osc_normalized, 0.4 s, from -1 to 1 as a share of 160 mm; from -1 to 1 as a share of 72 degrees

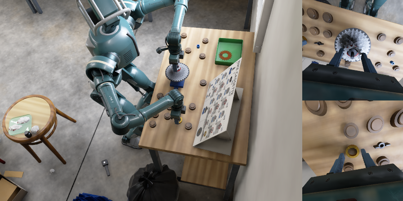R 438 -262 32, 0 0 -100, -3 100 0, 51. L 375 2 146, 0 -1 -100, -3 100 -1, 55. Base. Camera 691 -1012 1462, -25 48 -84, 95 27 -13

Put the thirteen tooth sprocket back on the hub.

[0.000, 0.000, -0.047, 0.000, 0.000, 0.000, 0.07, 0.008, 0.005, -0.036, 0.000, 0.000, 0.000, 0.19, 0.000, 0.000, 0.000]
